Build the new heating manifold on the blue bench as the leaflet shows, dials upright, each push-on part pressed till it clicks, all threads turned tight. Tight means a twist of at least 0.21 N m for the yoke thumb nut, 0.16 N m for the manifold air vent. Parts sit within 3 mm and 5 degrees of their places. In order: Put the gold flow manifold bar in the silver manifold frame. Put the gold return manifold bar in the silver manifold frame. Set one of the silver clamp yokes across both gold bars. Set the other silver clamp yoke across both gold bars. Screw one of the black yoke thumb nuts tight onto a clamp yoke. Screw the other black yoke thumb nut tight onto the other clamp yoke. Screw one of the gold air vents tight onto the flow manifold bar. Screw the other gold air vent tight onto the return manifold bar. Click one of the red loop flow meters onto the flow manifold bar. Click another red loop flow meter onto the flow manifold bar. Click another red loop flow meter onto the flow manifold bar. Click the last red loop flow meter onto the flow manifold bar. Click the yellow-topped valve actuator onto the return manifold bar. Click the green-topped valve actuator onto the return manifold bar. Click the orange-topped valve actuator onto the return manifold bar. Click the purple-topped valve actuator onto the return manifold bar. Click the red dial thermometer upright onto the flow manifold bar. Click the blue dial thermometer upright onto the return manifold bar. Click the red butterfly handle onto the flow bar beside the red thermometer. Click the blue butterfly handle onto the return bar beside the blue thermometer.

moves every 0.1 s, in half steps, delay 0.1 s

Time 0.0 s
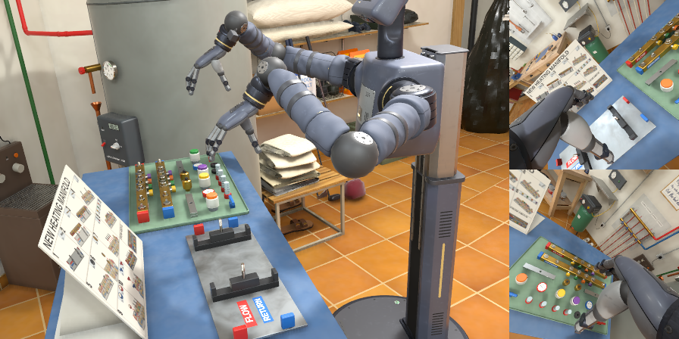C522 R457586630500600500401500489096t515488623i521606624m504606625r487607622l472604602e511574698 L480606537500600500599500511096t515512623i521394624m504394625r487393622l472396602e544591478

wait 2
Ri501500500r500489501l500498501
Ri502500500m501500500r500458494l502476507
Ri502500500m502500500r502437467l506446496
Rm502500500r503449447l507439468
Rr502477457l505461455
Rl501489465
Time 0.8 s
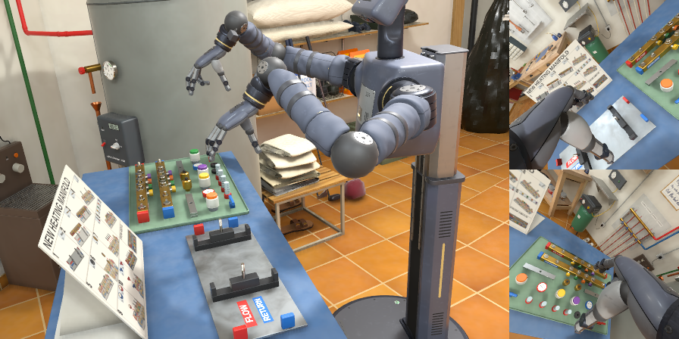C522 R457586630500600500401500489096t515488623i523606624m506606625r490540580l478541587e511574698 L480606537500600500599500511096t515512623i521394624m504394625r487393622l472396602e544591478

Rr500500496l500500486
Rr500500498l501500497
R500494500r500500498l501500498 L500494500
R500480500r500500498e500480500 L500480500e500482500
R500464500r500500498l500500498e500462500 L500464500e500462500
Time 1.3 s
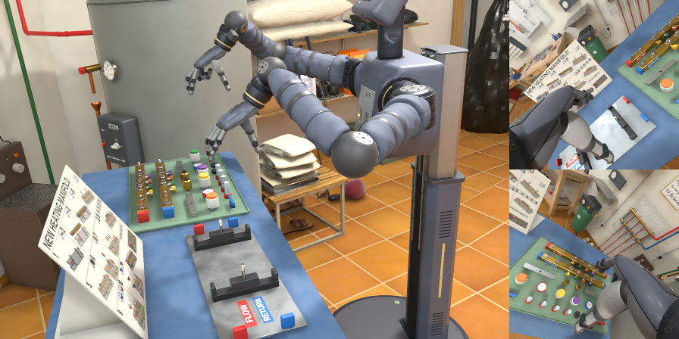C522 R457585630500600500401500489096t515488623i523606624m506606625r490539570l479538563e511573698 L480606537500600500599500511096t515512623i521394624m504394625r487393622l472396602e544591478

R502456499r500500498e500456500 L503456501e500454500
R503460501l500500499e500460500 L503460501e500460500
R501470502l500501499e501468502 L500470500e502468499
R500486500r500501499
hold
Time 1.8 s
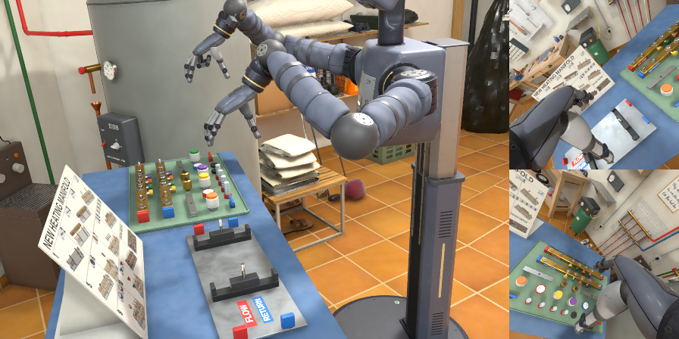C522 R457575630500600500401500489096t515488623i523606624m506606625r490539567l479538560e512563698 L480596538500600500599500511096t515512623i521394624m504394625r487393622l472396602e544581478

hold
hold
hold
B498500500
R500500500 B489500500
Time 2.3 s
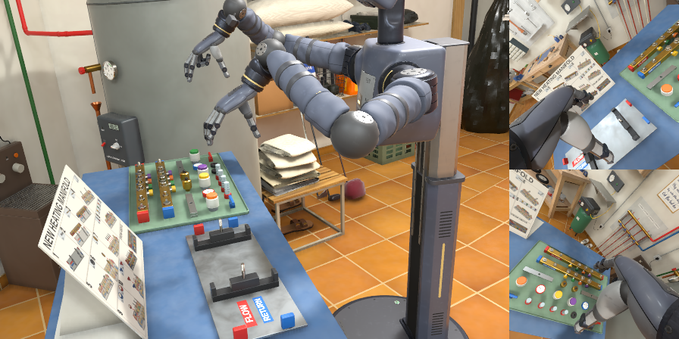C522 R457575630500600500401500489096t515488623i523606624m506606625r490540566l479539560e512563698 L480596537500600500599500511096t515512623i521394624m504394625r487393622l472396602e544580478

B474500500
B461500500
B456500500
B462500500
B476500500
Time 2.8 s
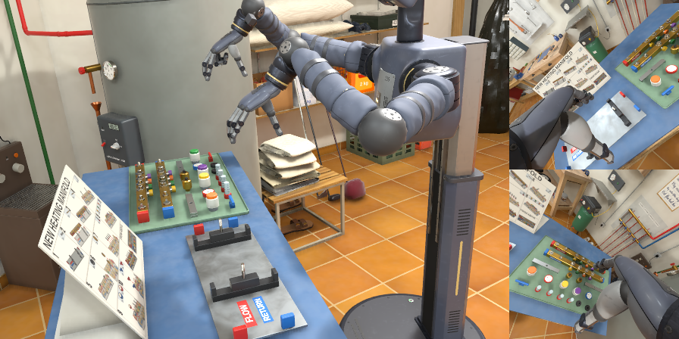C522 R474575632500600500401500489096t515488623i523606624m506606625r490540566l479539560e526563700 L497596539500600500599500511096t515512623i521394624m504394625r487393622l472396602e559580479

B492500502
B500500508
B502500519
B501500530
L516492495 B500500541
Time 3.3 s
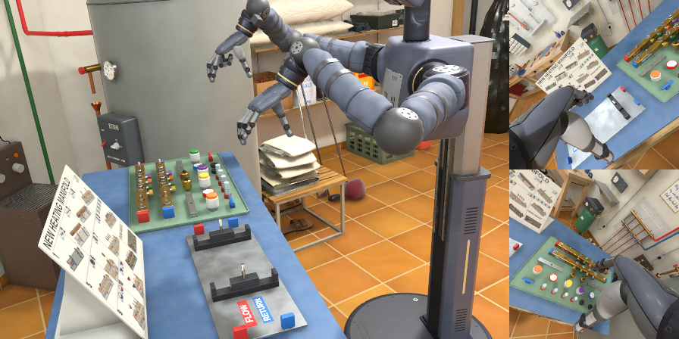C522 R475576627501600500401501486096t515488623i523606624m506606625r490540566l479539560e530563698 L501597535501600500599499515096t515512623i521394624m504394625r487393622l472396602e568580478

R511494496 B499500550
R500500496 B499500558
B500500564
R496502498 B501500570
B500500575
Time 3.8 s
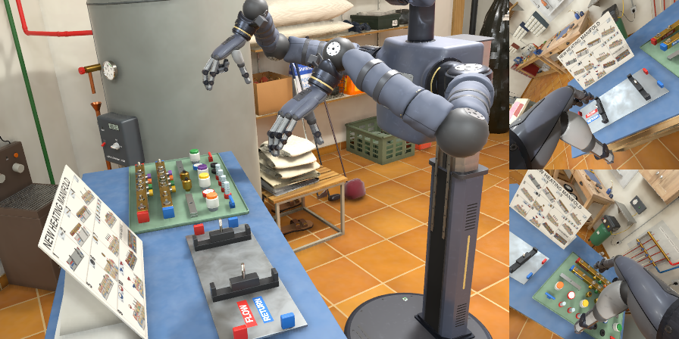C522 R475575595500600500406500466096t515488623i523606624m506606625r490540566l479539560e513563678 L519596511500600500594500535096t515512623i521394624m504394625r487393622l472396602e594580470

L506498499 B500500578
B500500580
B500500580
B500500579
B500500576
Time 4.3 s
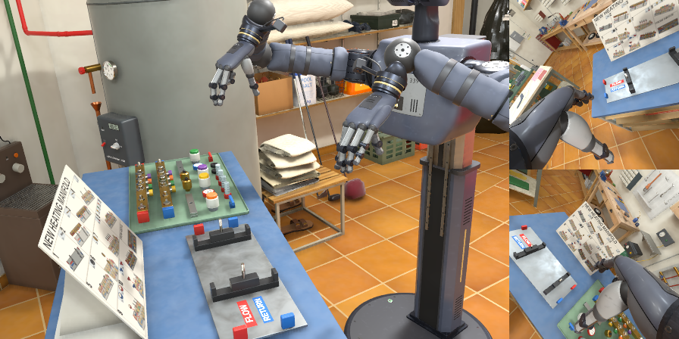C522 R485575551500600500420500439096t515488623i523606624m506606625r490540566l479539560e497563642 L552596484500600500579500561096t515512623i521394624m504394625r487393622l472396602e634580466

B500500571
B500500566
B500500559
B500500552
B500500542
